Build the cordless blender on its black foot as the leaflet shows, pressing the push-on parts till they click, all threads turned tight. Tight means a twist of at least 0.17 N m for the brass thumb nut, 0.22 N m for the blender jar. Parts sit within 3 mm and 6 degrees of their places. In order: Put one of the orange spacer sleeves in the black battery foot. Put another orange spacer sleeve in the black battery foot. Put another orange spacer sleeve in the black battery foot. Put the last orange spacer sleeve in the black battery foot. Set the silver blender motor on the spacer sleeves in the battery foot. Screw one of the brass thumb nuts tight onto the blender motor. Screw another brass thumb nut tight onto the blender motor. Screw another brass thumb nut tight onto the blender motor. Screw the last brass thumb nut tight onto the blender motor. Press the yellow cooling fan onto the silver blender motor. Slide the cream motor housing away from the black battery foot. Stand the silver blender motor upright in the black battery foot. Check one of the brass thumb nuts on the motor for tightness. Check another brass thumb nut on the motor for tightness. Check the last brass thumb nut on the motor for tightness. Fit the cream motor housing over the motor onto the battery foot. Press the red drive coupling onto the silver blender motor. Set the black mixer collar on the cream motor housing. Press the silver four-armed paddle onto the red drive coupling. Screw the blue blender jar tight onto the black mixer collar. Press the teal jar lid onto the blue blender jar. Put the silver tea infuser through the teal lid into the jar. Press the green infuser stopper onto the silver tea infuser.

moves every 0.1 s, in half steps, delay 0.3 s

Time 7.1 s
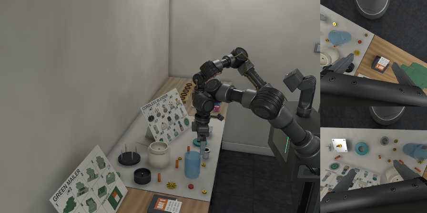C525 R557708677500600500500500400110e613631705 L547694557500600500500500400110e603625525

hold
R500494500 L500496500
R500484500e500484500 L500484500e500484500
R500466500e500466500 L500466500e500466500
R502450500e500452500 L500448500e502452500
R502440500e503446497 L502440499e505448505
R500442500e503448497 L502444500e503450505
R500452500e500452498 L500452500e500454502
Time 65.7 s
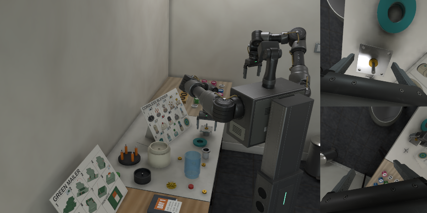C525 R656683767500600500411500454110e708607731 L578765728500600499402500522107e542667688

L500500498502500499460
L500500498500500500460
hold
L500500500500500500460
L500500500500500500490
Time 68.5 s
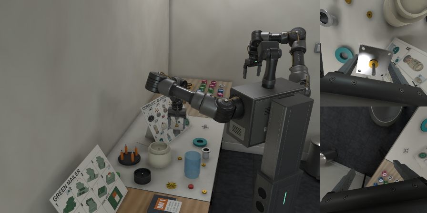C525 R656683767500600500411500454110e708607731 L523739686501600500403500524083e494647641

L391464421e478500384
L389470424500502502500e486504396
L384476427e491510409
L381488437e494514431
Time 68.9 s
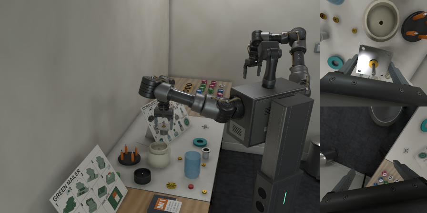C525 R656683767500600500411500454110e708607731 L503732671501600500403501524083e487645618

L378500444e497516454
L373514455e498514475
L376526466
L391536476500502502500
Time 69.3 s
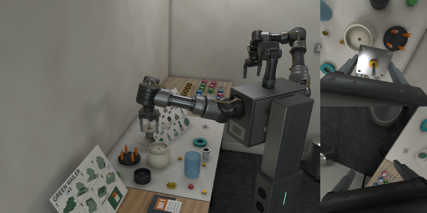C525 R656683767500600500411500454110e708606731 L480729657501600500403500525083e485647600

L414544482
L447542489
L474538496
L491524502
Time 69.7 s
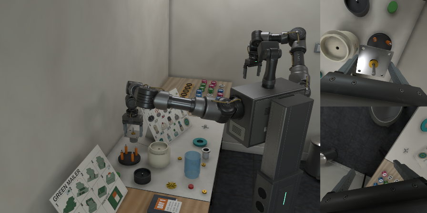C525 R656683767500600500411500454110e708607731 L458734650501600500403501526083e484650597

L498514501
hold
L502500500
hold
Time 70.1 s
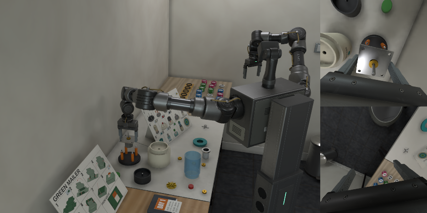C525 R656683767500600500411500454110e708607731 L453741649500600500403500526083e484653600

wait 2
L500514500
L498532500
L498546500
L500546500
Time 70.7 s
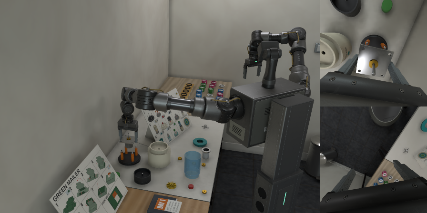C525 R656683767500600500411500454110e708607731 L453742649500600500403500526083e483654600

L502540500
L502530500
L502516500
hold
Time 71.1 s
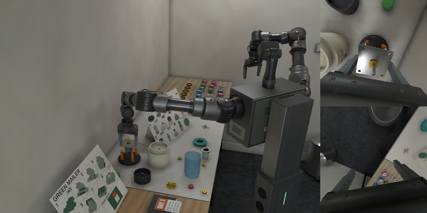C525 R656683767500600500411500454110e708607731 L453749649500600500403500526083e483657601

hold
hold
hold
hold
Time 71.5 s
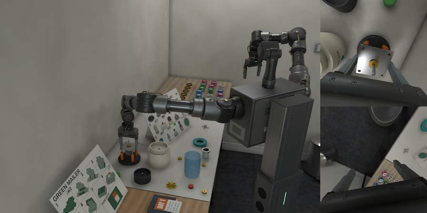C525 R656683767500600500411500454110e708607731 L453754649500600500403500526083e483659602

L500496498
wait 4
L502502500
L502506500e499514498
L502510500e499516498
L500512498
L500512500
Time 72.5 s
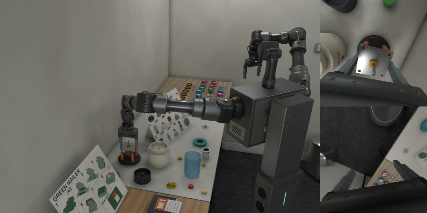C525 R656683767500600500411500454110e708607731 L453754649500600500403500526083e483659602

L500510500
L500510500
L502510499
L502510499
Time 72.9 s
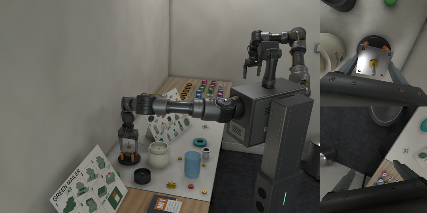C525 R656683767500600500411500454110e708607731 L453756649500600500403500526083e483662602

L502508500
L500502500
hold
hold
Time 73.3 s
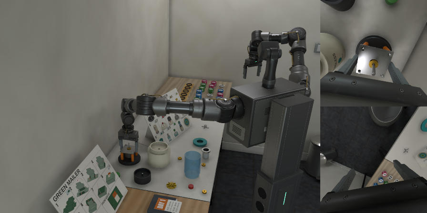C525 R656683767500600500411500454110e708607731 L453759649500600500403500526083e483663602

L500500500500500500518
hold
hold
hold
hold
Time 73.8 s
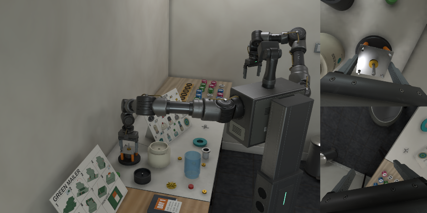C525 R656683767500600500411500454110e708607731 L453759649500600500403500526083e483663602

hold
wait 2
L500472500
L503442503
L517416516502504500500
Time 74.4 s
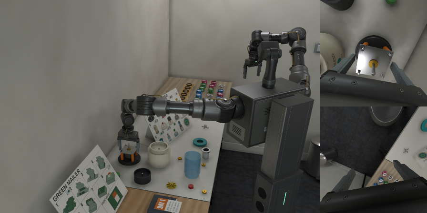C525 R656683767500600500411500454110e708607731 L453759649500600500403500526101e483663603

L533406533500510500460
L548404548500516500460
L559406563500518500460e509444533
L566408569500518500460e513434540
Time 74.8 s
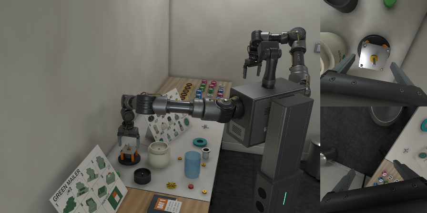C525 R656683767500600500411500454110e708607731 L454750650500600500404500527101e483660601

L568410570498516500473e519426550
L568410570499516498500e526420555
L568408570499516498500e532418557
L570410570500518500500e536420556
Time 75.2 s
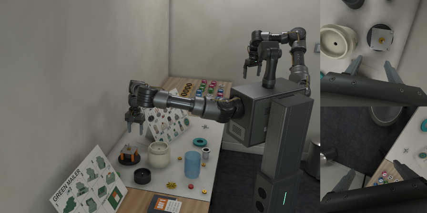C525 R656683767500600500411500454110e708606731 L464732661499600501407499537057e484650605

L573416567500518500500e539426552
L588438554500518500500e533444543
L599468534500516498500e521468525
L599520499500516498500e500502500
